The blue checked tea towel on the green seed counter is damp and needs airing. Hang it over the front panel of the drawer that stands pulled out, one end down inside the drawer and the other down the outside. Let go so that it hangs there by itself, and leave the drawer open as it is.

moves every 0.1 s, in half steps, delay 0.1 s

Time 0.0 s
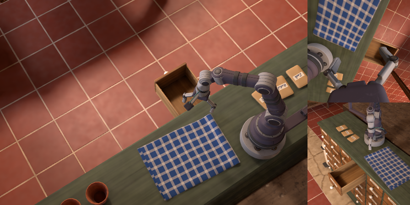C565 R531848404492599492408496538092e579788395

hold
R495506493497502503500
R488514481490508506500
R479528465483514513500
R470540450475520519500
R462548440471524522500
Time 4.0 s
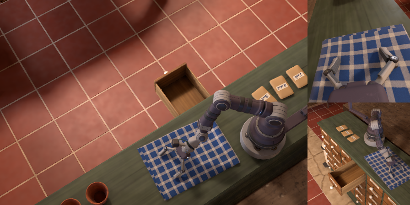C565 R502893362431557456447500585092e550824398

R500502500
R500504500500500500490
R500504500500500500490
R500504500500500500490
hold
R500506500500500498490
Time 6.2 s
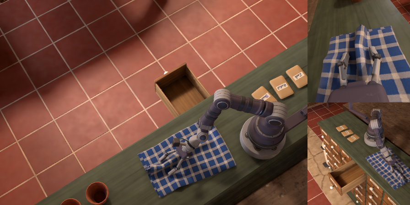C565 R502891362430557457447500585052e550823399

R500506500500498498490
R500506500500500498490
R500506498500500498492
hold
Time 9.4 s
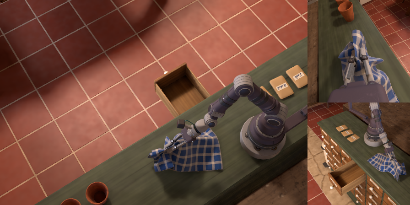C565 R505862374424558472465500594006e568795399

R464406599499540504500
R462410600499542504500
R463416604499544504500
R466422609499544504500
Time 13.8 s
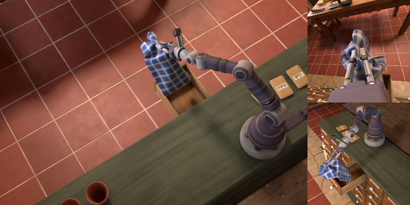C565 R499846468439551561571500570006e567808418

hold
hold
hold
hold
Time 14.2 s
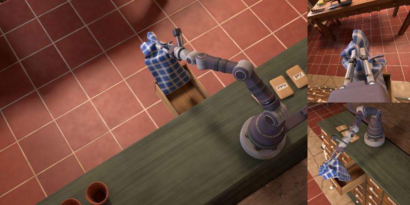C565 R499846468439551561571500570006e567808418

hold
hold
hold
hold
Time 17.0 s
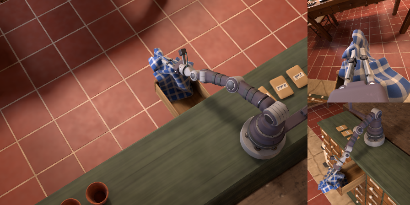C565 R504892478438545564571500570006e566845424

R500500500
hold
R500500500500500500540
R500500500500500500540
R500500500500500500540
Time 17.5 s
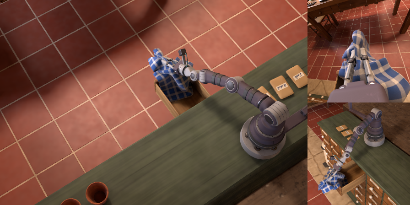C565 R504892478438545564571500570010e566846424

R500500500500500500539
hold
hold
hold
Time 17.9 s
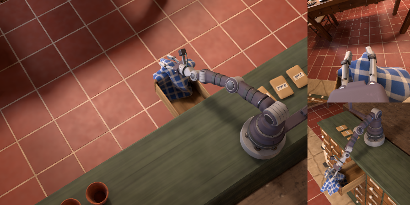C565 R504892478438545564571500570041e566846424

hold
R500498500500500500513
R505480497497500497500
R510456492495500495530
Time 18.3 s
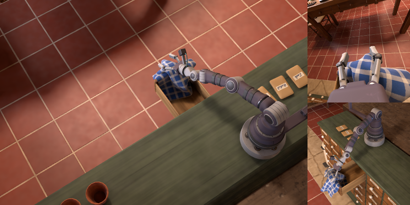C565 R504892478438545564571500570057e566846424

R518422482492500492500
R526394473490500490520
R535378463490500490500
R542374456490500488506
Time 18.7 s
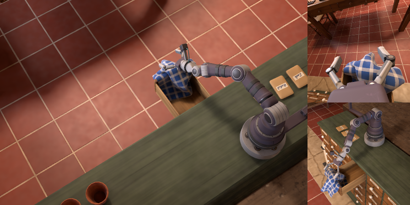C565 R508878475440551561572501570089e572827430

R542388458492500490500
R537410463494500490500
R524442477495500495500
R513470487
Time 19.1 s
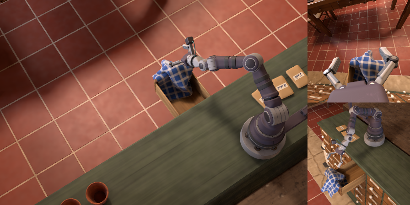C565 R513863469442556559572500570092e578811428

R505488495
hold
hold
hold
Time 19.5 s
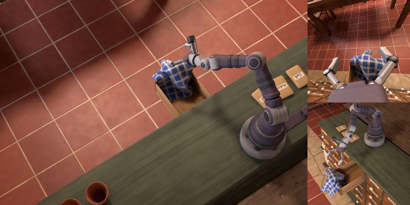C565 R514861468443557559572500570092e579810428

hold
hold
hold
hold
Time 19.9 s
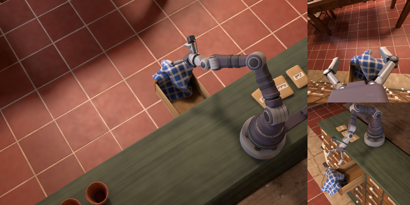C565 R514861468443557559572500570092e579810428

hold
hold
hold
hold
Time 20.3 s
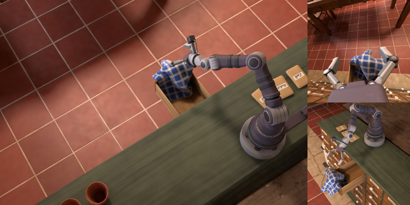C565 R514861468443557559572500570092e579810428

done
